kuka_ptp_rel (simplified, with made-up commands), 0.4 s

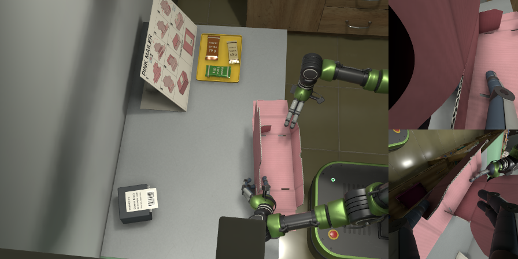R joints 8 -13 107 12 -92 -78, 419 -135 80, 25 75 -61, 20 58 79, 92, tips 0 -55 145, 12 54 147, -12 54 147. L joints 11 16 54 50 -98 -32, 566 111 43, 48 -78 -41, -87 -34 -37, 47, tips 0 73 146, 12 0 138, -12 17 124. Torso joints 697. Base. Camera 595 726 1831, 10 -41 -91, -99 -11 -6

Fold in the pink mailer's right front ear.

R: PTP_REL {A1 -6.93, A2 4.48, A3 -4.24, A4 -0.39, A5 1.17, A6 6.81}
R: GRIP(92.1)
L: GRIP(55.4)
